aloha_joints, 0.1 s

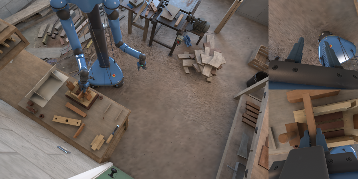R joints -19 29 84 -19 -96 46, 649 -99 1013, 36 -22 -91, -53 -85 0, 18. L joints 50 2 98 0 -101 144, 320 501 866, 1 0 -100, 24 -97 0, 45. Torso joints 762. Base. Camera 1256 298 2443, -39 7 -92, 5 100 5
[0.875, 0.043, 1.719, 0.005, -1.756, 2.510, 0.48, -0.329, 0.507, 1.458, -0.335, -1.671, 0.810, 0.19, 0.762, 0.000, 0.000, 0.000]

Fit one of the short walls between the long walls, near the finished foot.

[0.875, 0.043, 1.720, 0.005, -1.756, 2.510, 0.48, -0.329, 0.493, 1.425, -0.335, -1.627, 0.825, 0.00, 0.762, 0.000, 0.000, 0.000]
